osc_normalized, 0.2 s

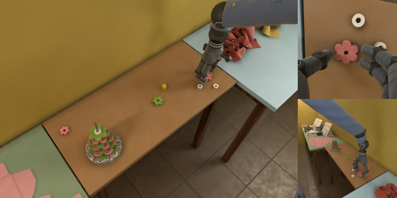R 205 -986 33, 0 0 -100, 59 80 0, 53, tips 0 -39 176, 15 37 178, -15 37 178. Base. Camera 378 -192 893, 8 -57 -82, -99 -13 0

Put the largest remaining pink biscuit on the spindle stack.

[-0.004, -0.008, -0.026, 0.001, 0.001, 0.014, 0.61, 0.000, 0.031, 0.000, 0.000, -0.031, 0.000, 0.000, -0.025, 0.000, 0.000, 0.000, 0.000]
